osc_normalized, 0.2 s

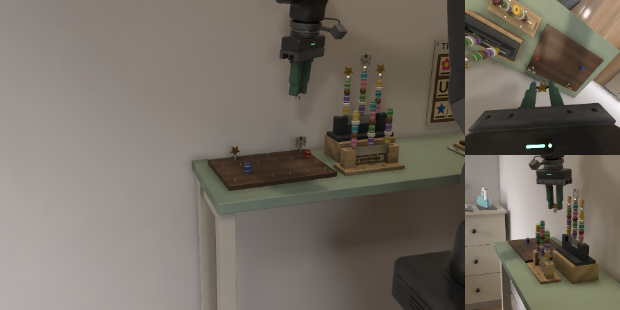R 535 188 1016, 8 6 -100, -62 79 0, 24. Camera -578 574 1262, 93 -19 -33, -21 -98 -1

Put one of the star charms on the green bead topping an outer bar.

[-0.090, -0.211, 0.181, -0.010, 0.006, 0.320, 0.72]
